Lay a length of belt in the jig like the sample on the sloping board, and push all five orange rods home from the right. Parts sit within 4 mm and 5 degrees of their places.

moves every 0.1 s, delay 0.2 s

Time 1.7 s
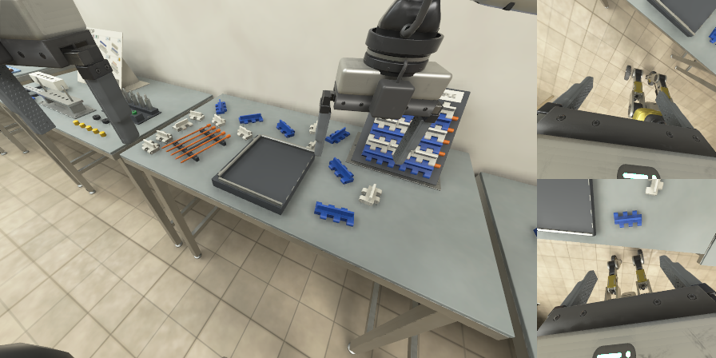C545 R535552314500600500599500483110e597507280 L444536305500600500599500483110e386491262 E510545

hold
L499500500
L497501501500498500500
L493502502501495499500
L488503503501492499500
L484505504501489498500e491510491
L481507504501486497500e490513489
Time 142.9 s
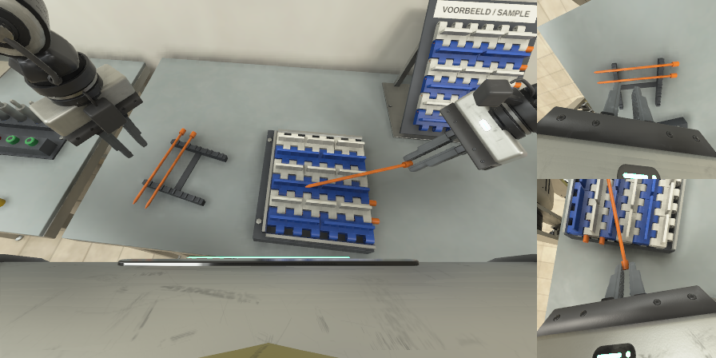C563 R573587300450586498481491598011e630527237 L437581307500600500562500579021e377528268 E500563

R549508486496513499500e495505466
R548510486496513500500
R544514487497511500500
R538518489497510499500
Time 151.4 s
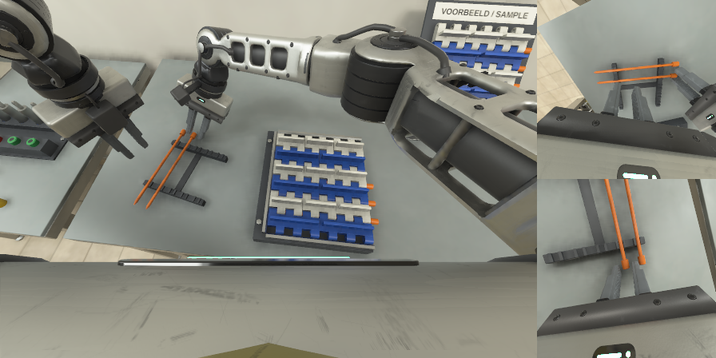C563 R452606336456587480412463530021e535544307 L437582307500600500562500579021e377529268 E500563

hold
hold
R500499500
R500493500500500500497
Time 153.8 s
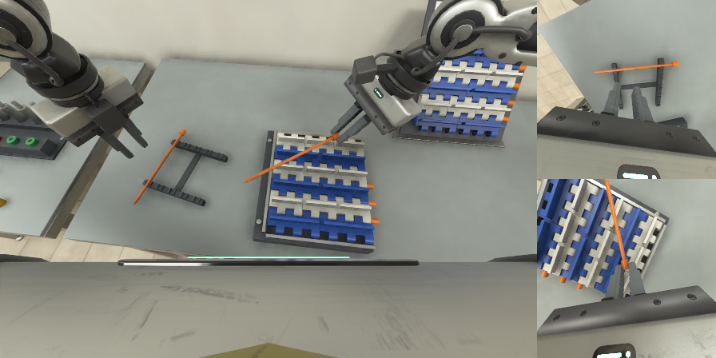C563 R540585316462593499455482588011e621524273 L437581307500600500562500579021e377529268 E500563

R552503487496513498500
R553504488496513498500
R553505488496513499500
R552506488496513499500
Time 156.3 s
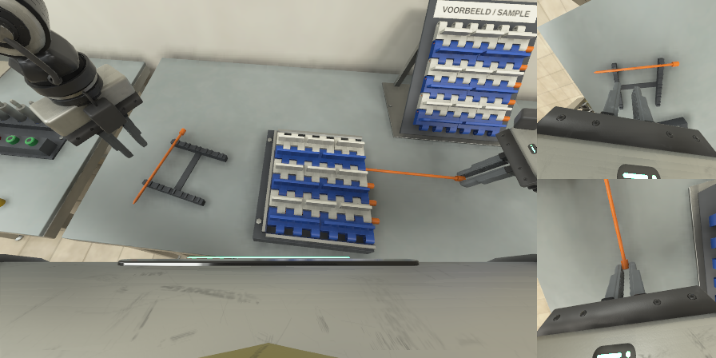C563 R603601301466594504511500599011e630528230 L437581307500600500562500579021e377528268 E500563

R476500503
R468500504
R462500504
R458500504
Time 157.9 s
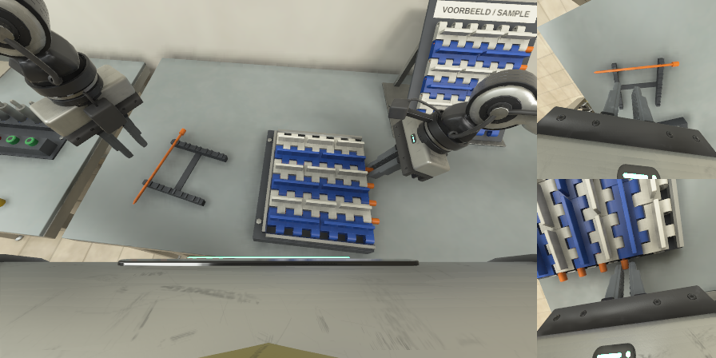C563 R556600306466594504511500599011e627527259 L437581307500600500562500579021e377528268 E500563

hold
R500500500500499500510
hold
hold
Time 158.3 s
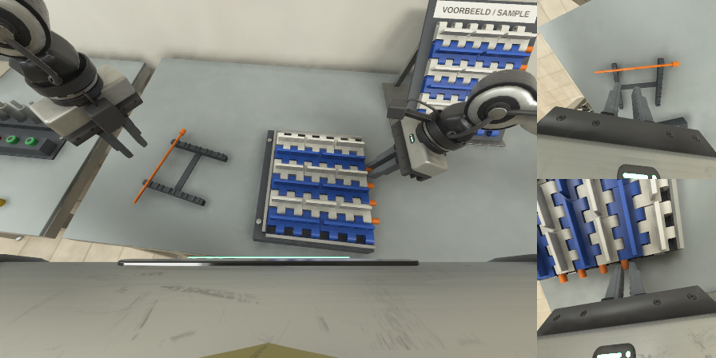C563 R556601306466594504511500599013e627527259 L437581307500600500562500579021e377528268 E500563

R500495500
R500488500
R498481500
R495477501501498499500
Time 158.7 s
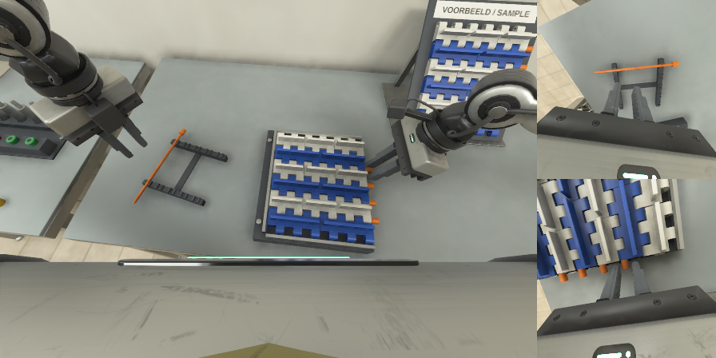C563 R556599306466594504510500599021e627526258 L437581307500600500562500579021e377528268 E500563

R483478505502493499500
R469482509503488499500
R460487513504485498500
R455491514505484498500e475489549
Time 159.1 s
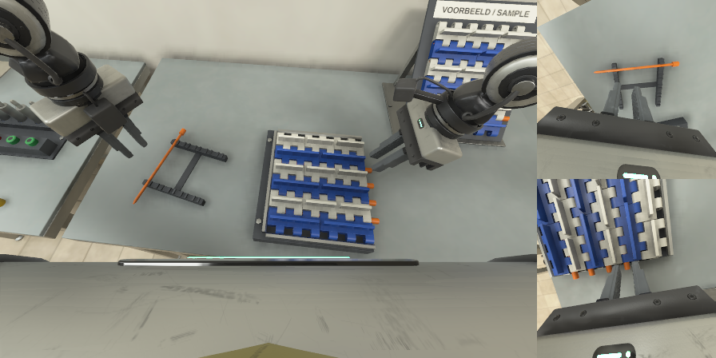C563 R551590307467594503503498600021e624524265 L437581307500600500562500579021e376528268 E500563

R453494514505483499500e470489548
R453496514506483499500e465492545
R453497514506483499500
R452498514506483500500
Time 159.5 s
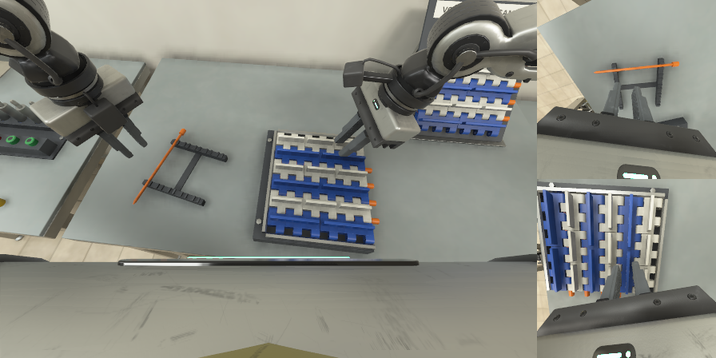C563 R531586313469595502478491597021e611520287 L437581307500600500562500579021e377529268 E500563

R452499514505482500500
R452500514506482501500
R452501514506483501500
R451502515506483501500e457501521
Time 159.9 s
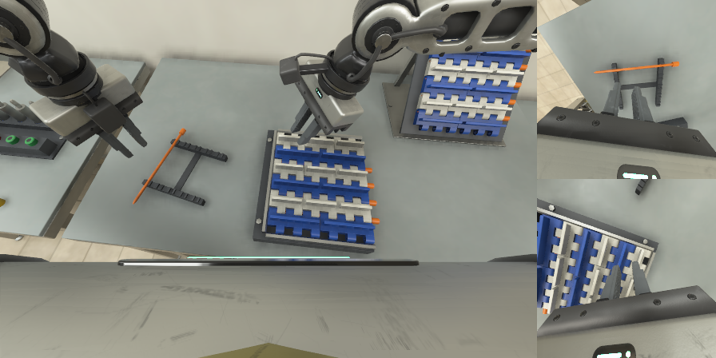C563 R510585319469595501452483586021e593520302 L437581307500600500562500579021e377528268 E500563

R450503515505483502500
R451504515505483502500
R451506515506483503500
R450507515506483503500
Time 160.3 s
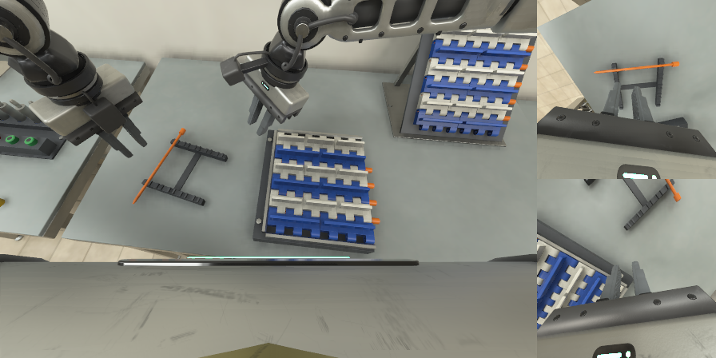C563 R488586326467594501432476569021e572522310 L437581307500600500562500579021e377528268 E500563

R450509515505483503500
R451511515505484504500
R454514514504486504500
R459516513503488503500
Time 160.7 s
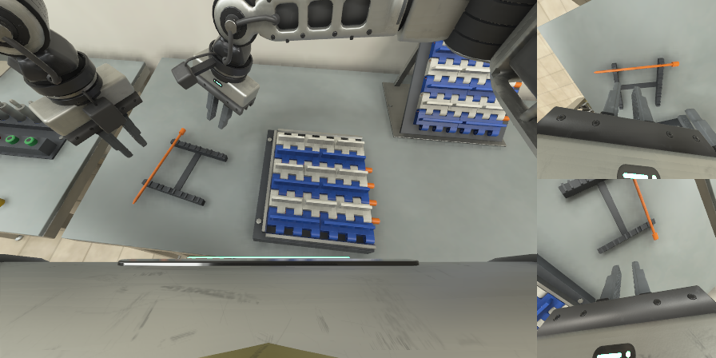C563 R465590332463593498418468547021e551529312 L437581307500600500562500579021e377528268 E500563

R469517510503491502500
R480516507502495502500
R490511505501498501500
R496506503
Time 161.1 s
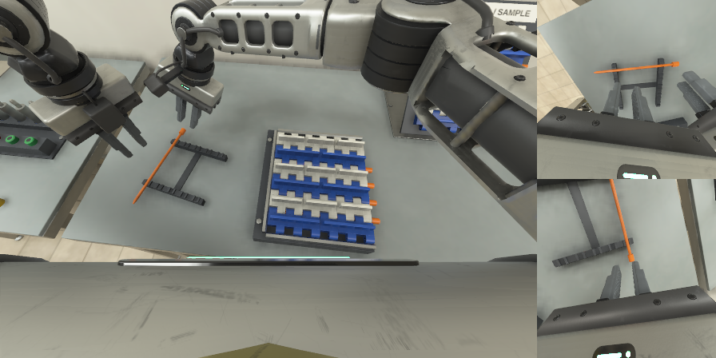C563 R449596336460592495412463531021e534536308 L437581307500600500562500579021e377528268 E500563

hold
hold
hold
hold
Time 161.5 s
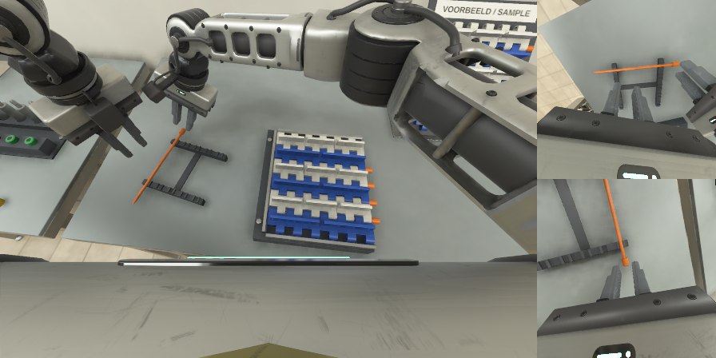C563 R447599337460591495412463530021e532537307 L437581307500600500562500579021e377528268 E500563

R499505501
R498511501501500500500
R496512501
R496509501
R497507501
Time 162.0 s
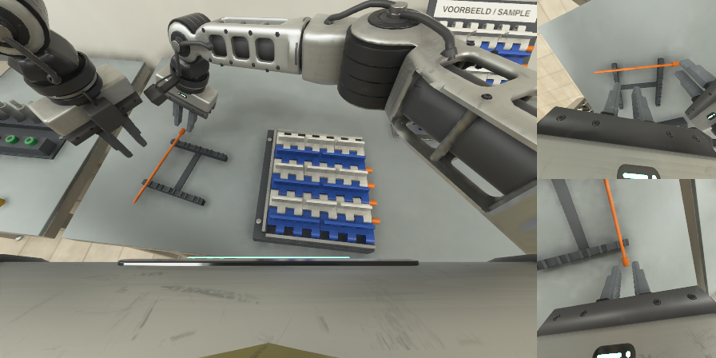C563 R446602338460591496412462530021e531539306 L437581307500600500562500579021e377528268 E500563

R498506500
R499503500
hold
hold
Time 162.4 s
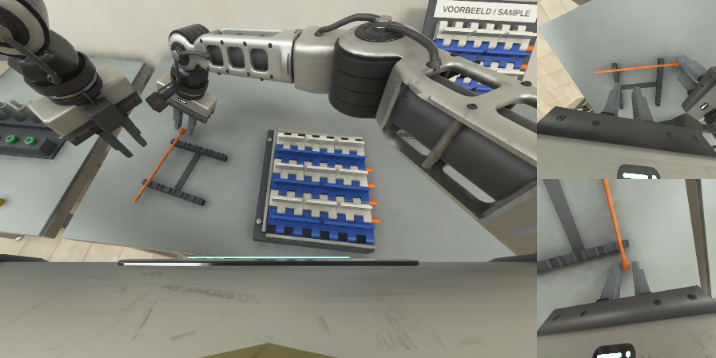C563 R445605338460591496412462530021e529541305 L437581307500600500562500579021e377528268 E500563

R500500500500500500488
hold
hold
hold
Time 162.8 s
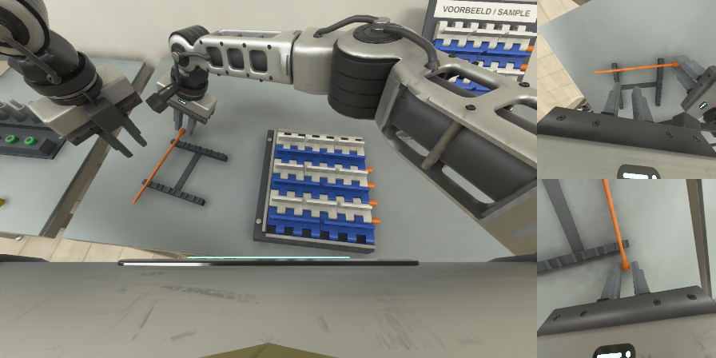C563 R445605338460591496412462530011e529541305 L437581307500600500562500579021e377528268 E500563

R500499500500500500497
R500494500
R503488500500501500500
R513483498499503500500
R525480496499506499500
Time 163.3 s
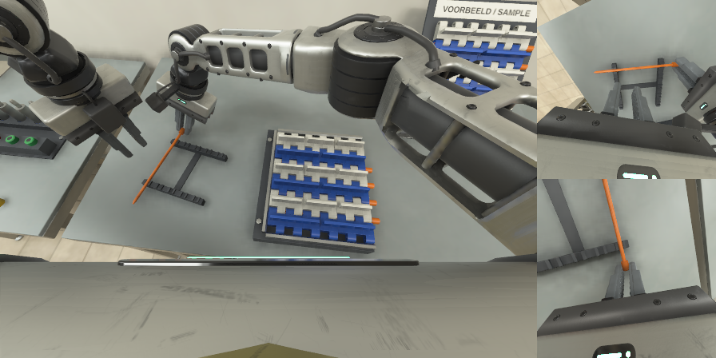C563 R445603338460591496412462530011e530539306 L437581307500600500562500579021e377528268 E500563

R537480494499509498500
R545483493499510497500
R550487492498511497500
R551490491497512497500
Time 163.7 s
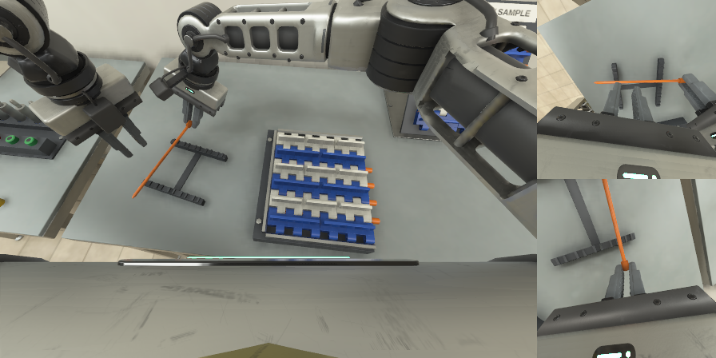C563 R458595336461592500415464540011e548531311 L437581307500600500562500579021e377528268 E500563

R552492491497512497500
R552493492498512496500
R552494492498512496500e545485490
R552495491497512497500e544486487
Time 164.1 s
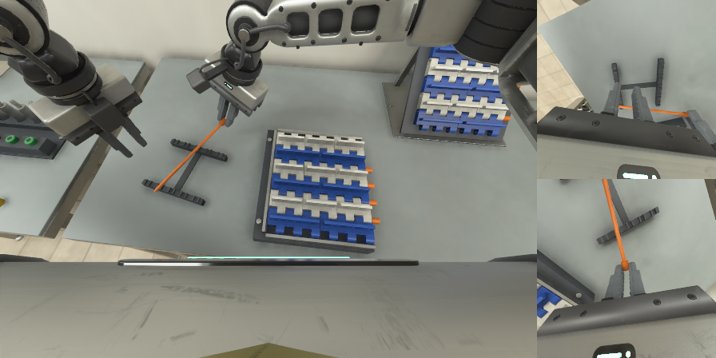C563 R480590332465594504423469555011e570524310 L437581307500600500562500579021e377528268 E500563

R552496491497512497500
R552496491497512497500
R552497491497512497500
R552497491497512498500
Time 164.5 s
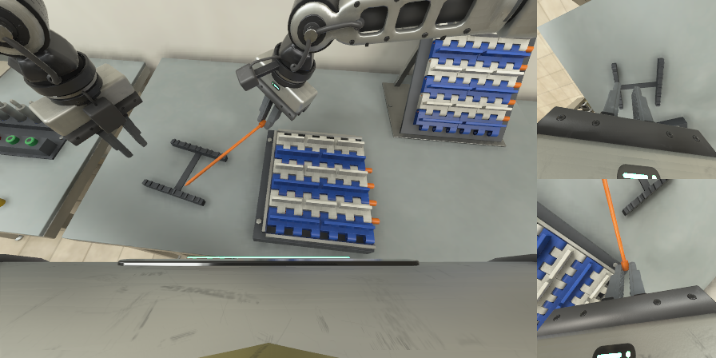C563 R503588329471595507433474570011e589520303 L437581307500600500562500579021e377528268 E500563

R552498491497512498500
R551499491496512498500
R551499491496512498500e533498467
R551499491497512498500e531498464
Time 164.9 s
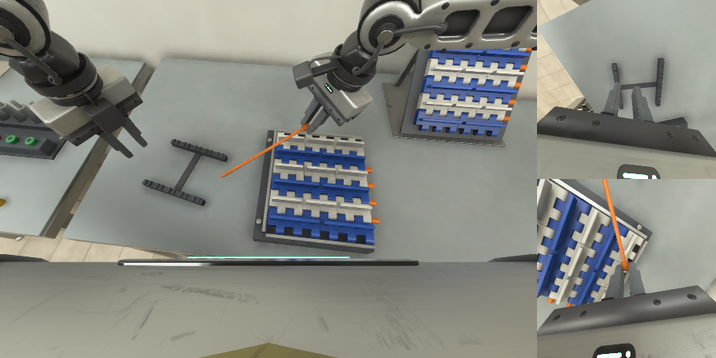C563 R526587325475596508447479582011e607519291 L437581307500600500562500579021e377528268 E500563

R552500491497512498500e528501462
R552501491496512498500
R551501491496512498500
R551502490496512498500
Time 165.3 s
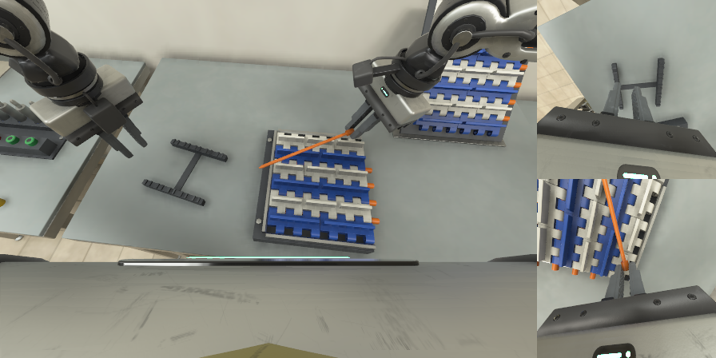C563 R549586321478597507463485592011e620520273 L437581307500600500562500579021e377528268 E500563

R551503490496512499500
R551504491497512499500
R551505491497512499500
R551506491496512499500
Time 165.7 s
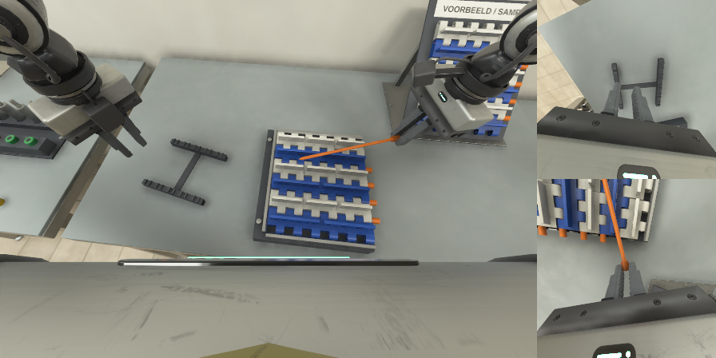C563 R572587316481598505481491598011e628524256 L437580307500600500562500579021e377528268 E500563

R551508491496511499500
R549510491497511499500
R545513491497511500500
R539517492497509500500
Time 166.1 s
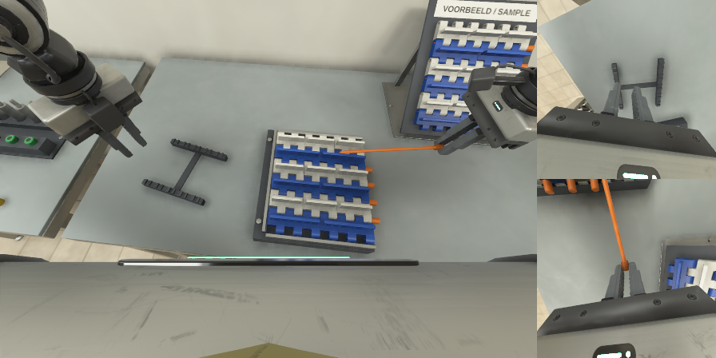C563 R595590312483598503498496600011e630527242 L437580307500600500562500579021e377528268 E500563

R526520496498506500500
R513520498499503499500
R504513499
R500506500
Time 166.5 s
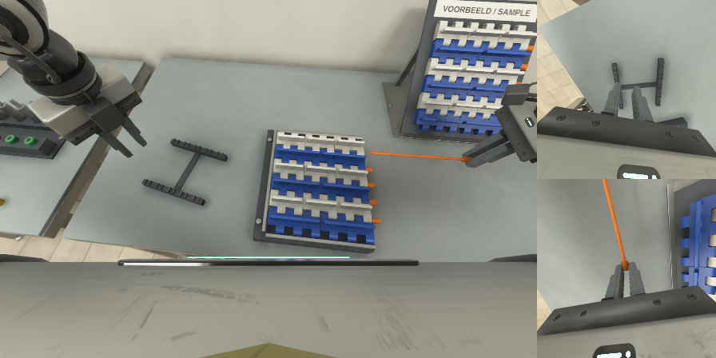C563 R609598310483598502510500599011e630528239 L437580307500600500562500579021e376528268 E500563

hold
hold
hold
R498499500500501501500
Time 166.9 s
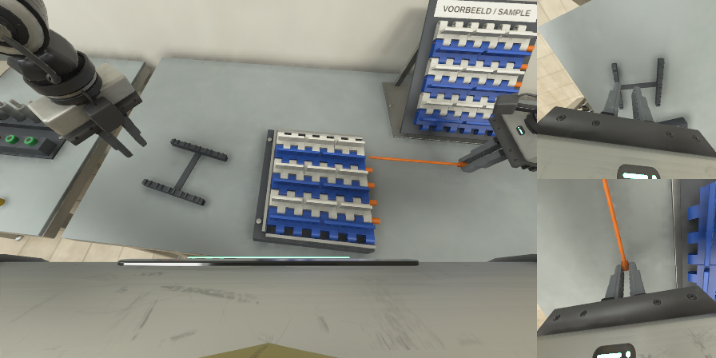C563 R610600310484599502510500599011e630528240 L437580307500600500562500579021e377528268 E500563

R496498501
R494498501
R493499501
R491500501
R490501501
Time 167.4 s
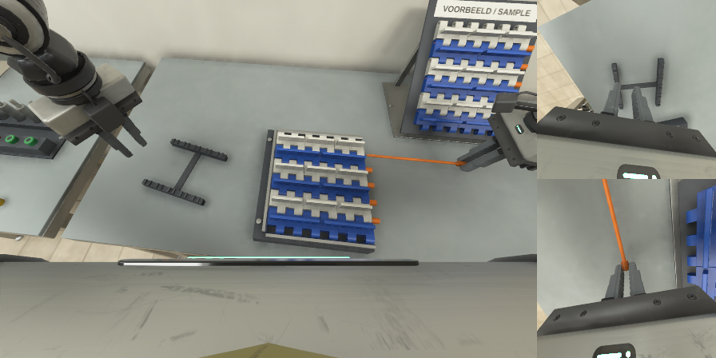C563 R608600310483598502511500599011e630527240 L437580307500600500562500579021e377528268 E500563

R488500501
R486500502
R481500502
R476500503
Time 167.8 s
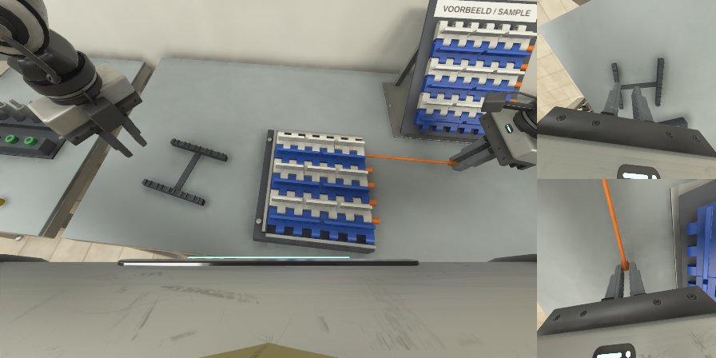C563 R603600310483598502511500599011e630527242 L437580307500600500562500579021e377528268 E500563

R469500504
R462500504e498495520
R458500504e496493525 Le500497501
R457500505e494495529
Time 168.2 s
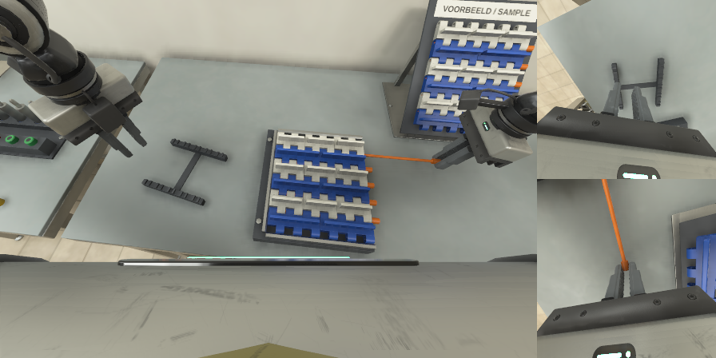C563 R591600312483598502511500599011e629527249 L437581307500600500562500579021e377528268 E500563

R458500505e492497529
R459499504e490496530
R465499504e490496528
R470500504e490497525
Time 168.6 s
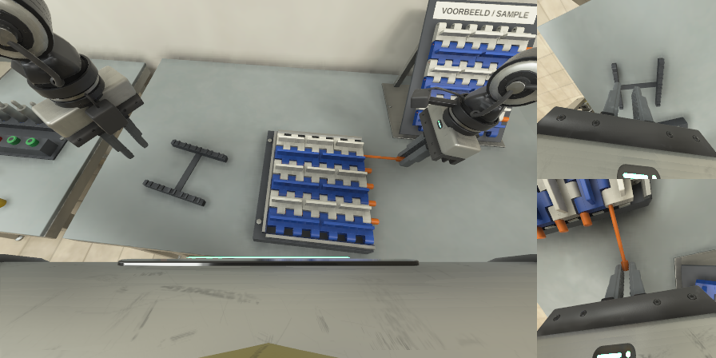C563 R572601314483599502511500599011e626525262 L437581307500600500562500579021e377529268 E500563

R477500503
R483500502
R489500501
R494500501
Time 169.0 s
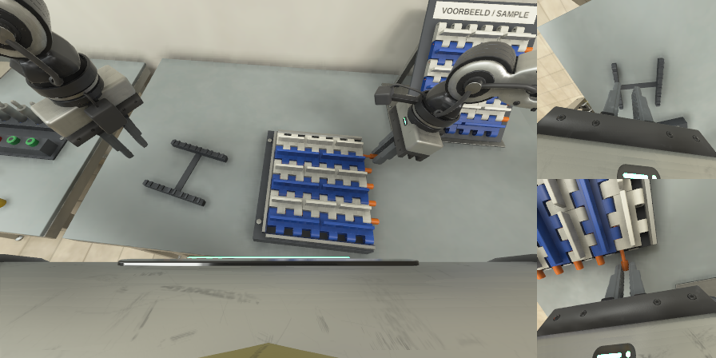C563 R560601315483599502511500599011e622524271 L437581307500600500562500579021e377529268 E500563

R497499500
R499499500
hold
hold
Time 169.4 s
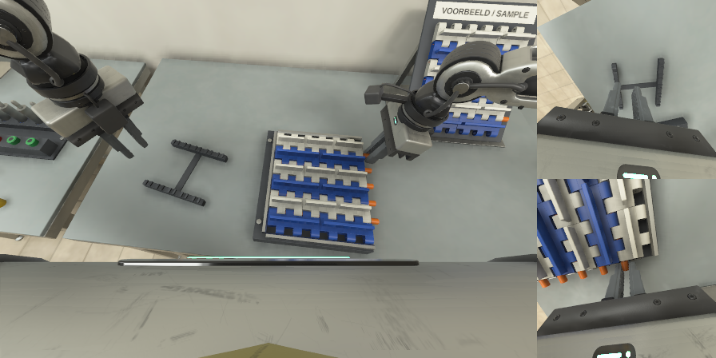C563 R557601315483598502511500599011e621524273 L437581307500600500562500579021e377529268 E500563

R500500500500500500510
hold
hold
hold
